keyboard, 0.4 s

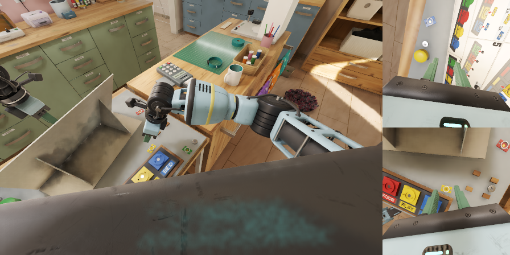R -171 477 311, -41 91 1, 2 0 100, 38. L -510 419 332, 4 100 8, 90 0 -43, 39. Base. Head -9 54. Camera 598, 0 81 59, 100 0 0

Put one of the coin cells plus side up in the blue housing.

R> d12 f15 w78 e8 j3 L> a45 f56 w28 i13 e1 l6
